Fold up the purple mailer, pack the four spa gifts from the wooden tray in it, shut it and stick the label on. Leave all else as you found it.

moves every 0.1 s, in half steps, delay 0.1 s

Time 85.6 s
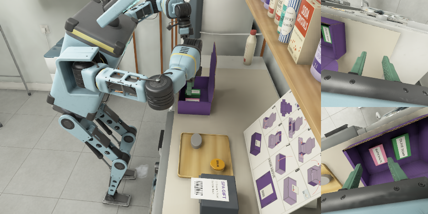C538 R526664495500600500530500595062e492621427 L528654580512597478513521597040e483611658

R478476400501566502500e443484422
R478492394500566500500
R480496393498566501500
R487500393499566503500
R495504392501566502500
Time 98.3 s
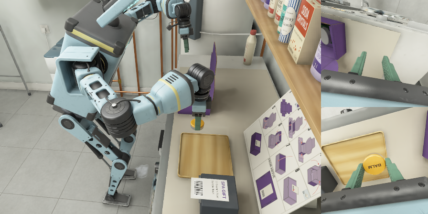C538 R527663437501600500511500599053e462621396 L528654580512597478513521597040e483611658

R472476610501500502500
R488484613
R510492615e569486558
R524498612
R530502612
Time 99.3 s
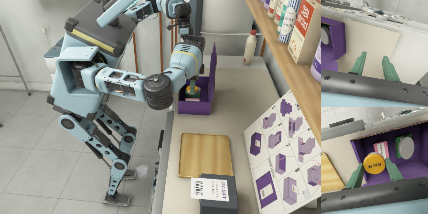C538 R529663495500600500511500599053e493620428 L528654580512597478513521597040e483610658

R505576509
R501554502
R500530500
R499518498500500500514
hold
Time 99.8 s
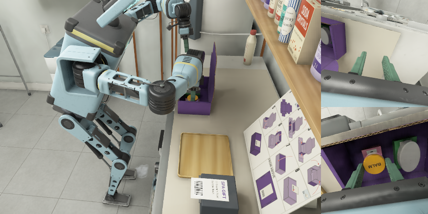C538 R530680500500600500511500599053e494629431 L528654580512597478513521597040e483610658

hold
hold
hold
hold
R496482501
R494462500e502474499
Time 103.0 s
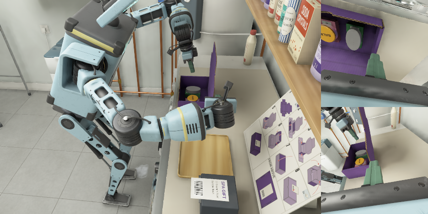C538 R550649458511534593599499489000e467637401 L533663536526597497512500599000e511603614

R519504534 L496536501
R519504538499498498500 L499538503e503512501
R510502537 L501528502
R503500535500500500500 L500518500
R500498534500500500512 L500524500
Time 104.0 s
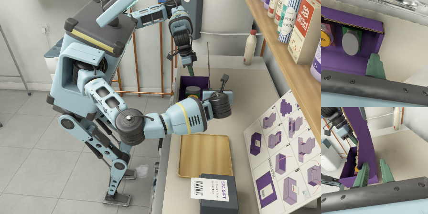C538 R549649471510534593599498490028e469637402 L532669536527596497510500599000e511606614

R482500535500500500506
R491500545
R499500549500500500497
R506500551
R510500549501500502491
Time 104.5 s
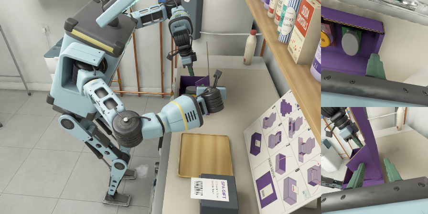C538 R545650480511535593599498489044e467638401 L532669536527596497510500599000e511606613

R515500546
R519502538500500500465
R519502521
R519502507
R513500502
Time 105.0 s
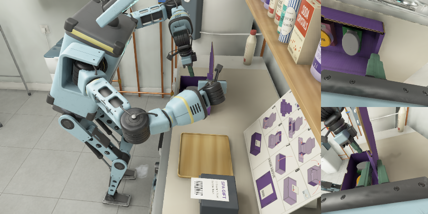C538 R548649490510534593599499489009e473639405 L532669536527596497510500599000e511606613

R511500503501502502500
hold
hold
hold
L502482508495502504500
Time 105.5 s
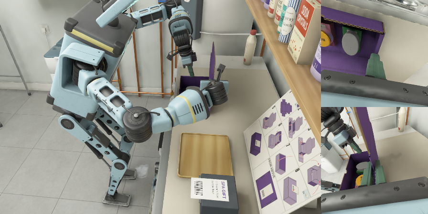C538 R549649490509534593600500491007e474639407 L532669536527596497510500599000e511606613

L507448521490504507500e482480543
L518436551470506512500e460486599
L523454577452510522500
L531466583443512525500
L539472569441510525500
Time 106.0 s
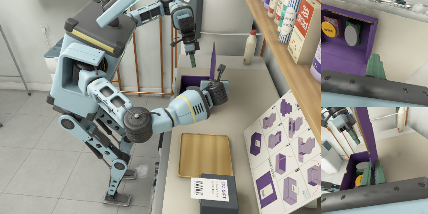C538 R549649490509534593600500490007e474639407 L535659546517596476514522597000e504606633

L548470539441508525500
L557470515441506525500
L569474499450504522500
L577480490463502516500
L581488476480502509500e542510442
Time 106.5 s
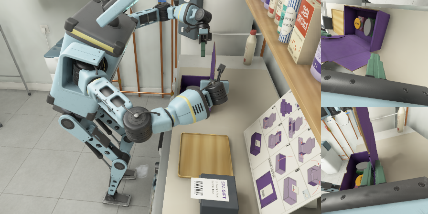C538 R549649490510534593599500490007e474639407 L550650556495571430509570570000e497621646

L576494463
L533498445
L481502435
L456502455
L453502486
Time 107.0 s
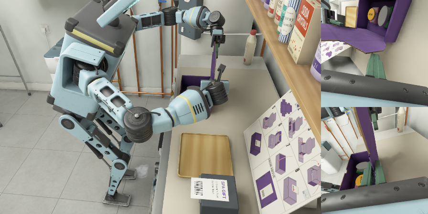C538 R550649490510534594599500490007e474639407 L562648545491564423507577563000e505623633

L455504498
L457504497e486494523
L456502489
L458502480
L463502470
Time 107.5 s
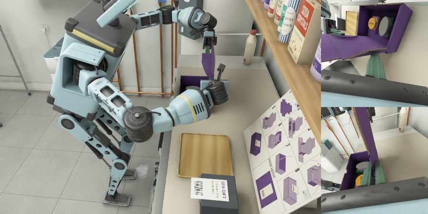C538 R549649491507534594600499492007e475639407 L550649542493564424507577564000e502622639

L469502462
L479502467
R503500497 L488502476
R492502501500504485500 L487506487
R478504503496504468500e466502471 L480512496
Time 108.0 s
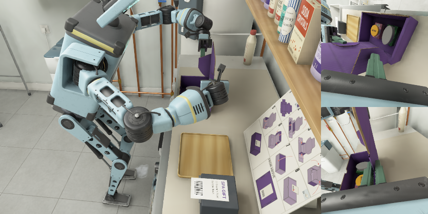C538 R549649490508534594600500491007e474639407 L544649535492564424507577564000e503622638

R466508505495504453500 L471520501
R460512507494502447500 L467528502e487504519
R460518507494502443500 L470534503
R460524507494502441500 L472538503
R464528505492500444500 L475540502
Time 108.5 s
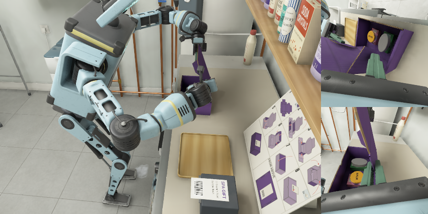C538 R540651491524531592591459491007e462642399 L537655535492564424507577564000e500623641

R470528503495500451500 L482534504500498500500
R480522502497500465500 L498492526503488501500
R489516504498500480500 L511442547504474501500
R492512502498500488500 L512404530506464500500e474434529
R494510502501500489500 L507398496507460502500e492422502
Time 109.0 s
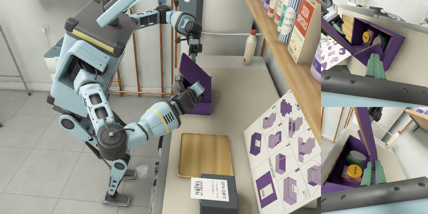C538 R533657492535524590567427493007e452648395 L534655540499565424500576565000e495622647

L494418456507460502500
L480448431507460502500
R500502500 L472464419504460501500
L467472412504460501500
L465480404505460503500e534422390
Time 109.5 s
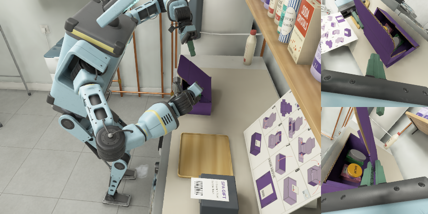C538 R533658492537523590564423493007e451649395 L531636528524570433475571565000e498602639

L464492394505462503500e532428372
L465504391504466501500e526442359
L469510405503472501500e517462371
L476508426501478502500e507476399
L487504460500488500500
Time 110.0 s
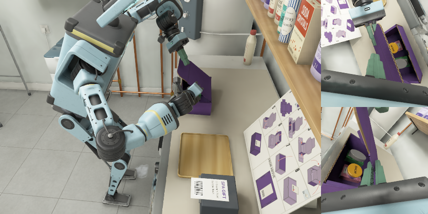C538 R533657492536522590564423493007e451649395 L521635501542574448454567558000e506586606

hold
hold
L500500500
L497502499
L484510501500504500500
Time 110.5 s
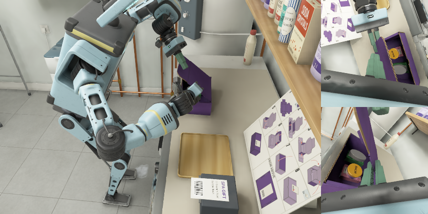C538 R533658492536522590564423493007e451649395 L520636496545574450451567555000e506584599

L472520505500506500500
L468530506
L472538505
L478548503501502502500e508516491
L486554502
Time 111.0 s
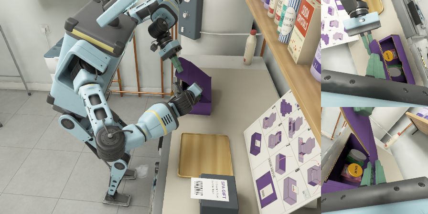C538 R532658492536522590563423494007e451649395 L514641497544574449453568556000e507586598

R502498499503500501500 L498556501e519544494
R502500499502500499500 L508558499e525562498
R502500499502500499500 L518552498e523568501
R502500499502500499500 L522544497e520566504
R502500499501500497500 L524538496e517564501
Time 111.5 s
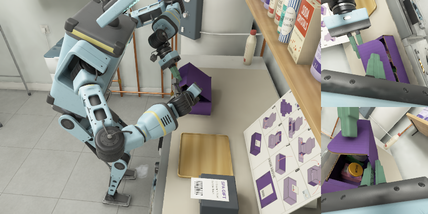C538 R532659492537522590561421495007e451650395 L514654497544574448453568557000e512598598

R500504500500500494500e498504501 L522536497e513562502
R496508499500500487500e489508499 L512536498e511556501
R490514501498500482500 L504528501e506544500
R488518502497500478500 L498528501e504536501
R488520502496500476500 L496526501e504534499
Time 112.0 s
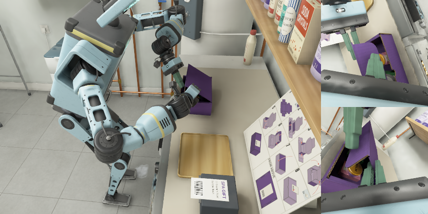C538 R531660492539519590552415495007e449652395 L517661497543574448453567557000e515612598

R490518501497498478500 L494516502e503532495
R490518501498498482500 L492504502e502526499
R492512502499498490500 L489472510505506503500e499502509
R494508502 L486444521513516508500
L503426528518528511500
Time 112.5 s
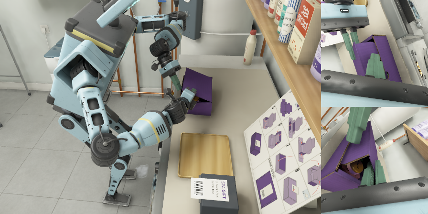C538 R529664492543513589536407497007e445657396 L514663498541576449453565559000e515619599

L527424531521534512500
L552466530521524514500
L564518523523508514500
L550546518520500510500
R498504501501498502512 L525542511514500506500
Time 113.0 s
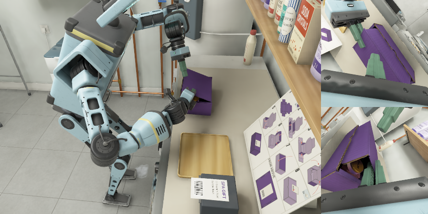C538 R529664492543513589535406497007e444657396 L522652505521588458460547579000e514611605

R498506501 L508526506508500504500
R497504497
R496502474
R494500447 L501504502
R491498425 L501504502
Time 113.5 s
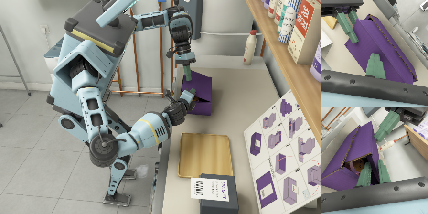C538 R528665490542514590536407498019e443658395 L525657507518591463459541581000e514613603

R489498420 L501506502
R492500448 L496516501504500501500
R498500482 L492530502507500502500
L492536502
R501500502 L494538502e501512497
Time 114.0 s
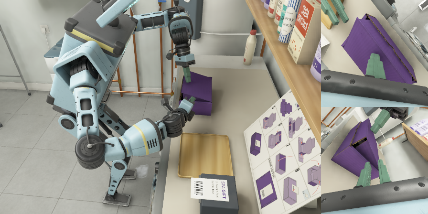C538 R526665475542514590536407497019e434655392 L524661507517592466458538582000e515614602

L496536501
L498532501
L498530501
L498526501
L500516500
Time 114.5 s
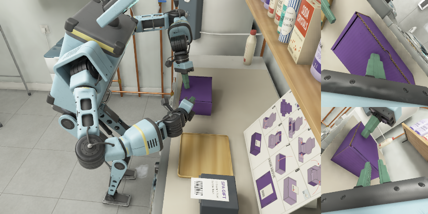C538 R526665475542514590536407497019e434656392 L523670507517592466458538582000e515618602

hold
L500512500503500501500
hold
hold
hold
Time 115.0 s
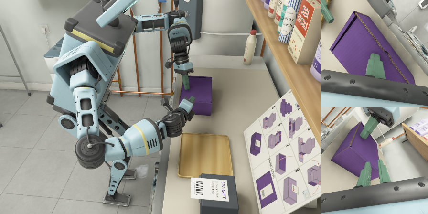C538 R526665475542514590536407497019e434656392 L523670507518592466458538583000e515618602

R494482483500500500503 L500494500
R486462463499502498506 L501476504500500500500
R476448432497510497500e448430468 L507454517497500499500
R471446417494516496503e432406465 L511444528
R478462440494512496500 L510462524
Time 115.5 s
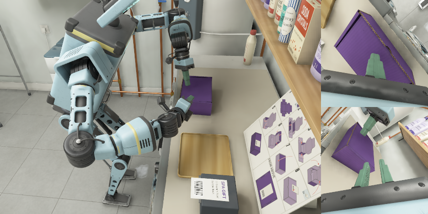C538 R523656464547514587534406497028e428648388 L525664509518592466458539582000e515616604

R491486471497506497500 L507486515498500501500
R499496484 L507498510
R499498484500502500500 L505498509
R497496484499504498500 L502496508
R495498485 L502496508
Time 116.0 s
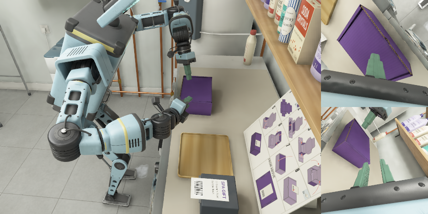C538 R521653456551515584533405497028e420636385 L526660513518592465458540582000e514614609

R495498485500504500500 L503496510
R497498484498504501500 L505498509
R498498486497502499500 L504498507499502498500
R497496490e496490499 L502498508
R498496492e487512500 L503496510
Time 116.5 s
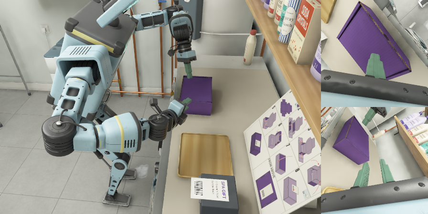C538 R520652452554516583531405498028e418628384 L527659516518592464459540582000e513614611

R496498487500504500500e482524504 L505496509e499494509
R496498480499504498500 L505498509e497490509
R494498483499504498500 L503498510e497498511
R497496484499504498503 L503498510e497500511
R492496463497506499500 L509494522498500501500
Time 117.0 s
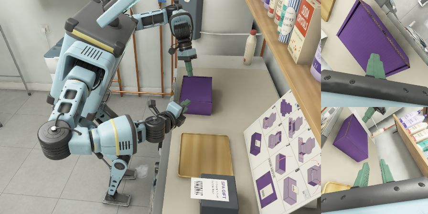C538 R518651448557516581530405497028e414633385 L528658518518592464460540582000e512613614

R484496423494514496500 L520486542
R475500397492520494503 L523486551497500499500
R473500385492522494500 L519486544
R475500378490522495503 L512492532
R475500376490522495500 L507496515
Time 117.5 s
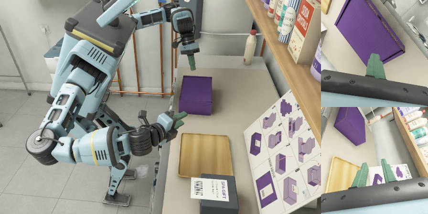C538 R513651424569518570526404499037e400646389 L533655529519591462460542581000e509614624

R475498376490522495500
R473498378490522495500e475510512
R473498378489524497500e482504508
R475498378489524497500e489500504
R479502376489522497500e498498501
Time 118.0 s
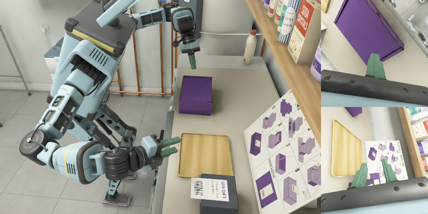C538 R506651390583522551523403503037e391651394 L533655530519591463460542581000e509614625

R485514377489522497500e509496495
R497526394491522497500e515498493
R517538436493518498500
R527534474494512500500
R517520494
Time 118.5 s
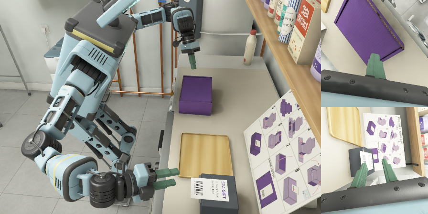C538 R505657365591524534522403507037e394651393 L533655530519591463460542581000e509614625

hold
R500502500
hold
R501510497
R500532487503502495500e509528510
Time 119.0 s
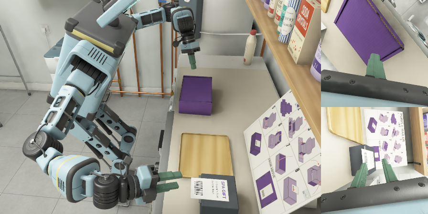C538 R506659365592524532523403508037e395651393 L533655530519591463460542581000e509614625

R501550485503502491500e521556519
R515554495503502491500e530566522
R530542509502500493500e535552516
R543524516e538534509
R545510515e537518503
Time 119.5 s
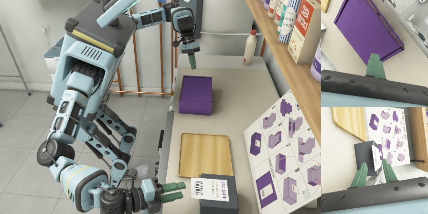C538 R511671364593517532516402506037e401663397 L533655530519591463460542581000e509614625

R537502511e525508500
R525498507500502500478
R511496503
R503494501500500500469
hold
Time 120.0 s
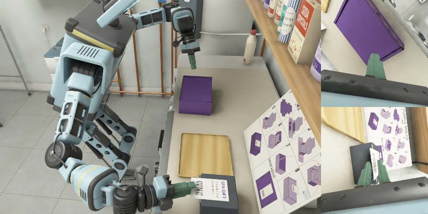C538 R518671367593517532516401506010e407666397 L533655530519591463460542581000e509614625

R498496501
R498496501
R500496500
hold
R498498501
